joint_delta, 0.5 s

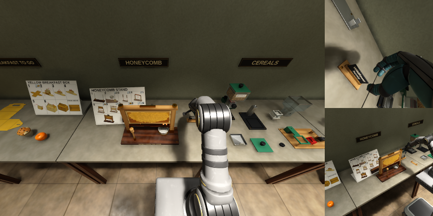R joints -4 38 -11 95 -44 12 33, 603 -81 153, 1 -33 -94, 100 -1 1, 28, tips 13 19 104, 20 60 105, 6 60 105. Torso joints 588. Base. Head 0 45. Camera 21 159 783, 71 0 -71, 0 -100 0

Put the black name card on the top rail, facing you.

R548636546336520531461501t500499500i500500500m500500500 B500500500 E500500
